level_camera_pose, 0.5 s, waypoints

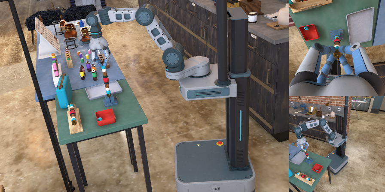R -335 747 1845, 1 100 0, 66 0 75, 20, tips 0 -19 156, 20 0 156, 0 21 156, -19 0 157. Base. Camera 1013, -6 47 88, 99 12 0
R416687711501600500566500575020t500500500i500500500m500500500r500500500 B500500500

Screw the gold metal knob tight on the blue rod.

R416687711500600500594500535005t500507496i487497494m500488495r514497493
